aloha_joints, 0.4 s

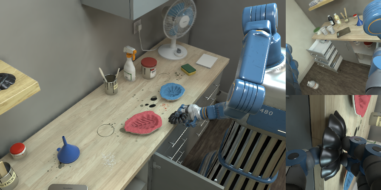R joints -2 107 -27 118 64 -57 59, 166 -371 27, 3 -82 -57, -8 -57 82, 15, tips 0 -18 113, 15 20 116, -15 21 116. L joints 3 11 -18 146 92 60 -100, 375 95 491, 51 -83 -23, -82 -39 -42, 115, tips 0 72 116, 15 -71 117, -15 -71 117. Torso joints 363. Camera 1006 -164 912, -67 -34 -66, -46 89 1
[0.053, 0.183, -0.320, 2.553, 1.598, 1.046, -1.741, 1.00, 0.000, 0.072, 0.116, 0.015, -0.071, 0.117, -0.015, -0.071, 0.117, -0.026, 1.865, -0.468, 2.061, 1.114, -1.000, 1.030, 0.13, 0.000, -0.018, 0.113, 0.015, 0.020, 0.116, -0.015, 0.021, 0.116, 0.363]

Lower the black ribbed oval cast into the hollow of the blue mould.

[0.052, 0.183, -0.319, 2.554, 1.598, 1.045, -1.741, 1.00, 0.000, 0.072, 0.116, 0.015, -0.071, 0.117, -0.015, -0.071, 0.117, -0.020, 1.798, -0.501, 2.162, 1.012, -1.002, 1.099, 0.00, 0.000, -0.009, 0.106, 0.015, 0.008, 0.110, -0.015, 0.008, 0.109, 0.363]
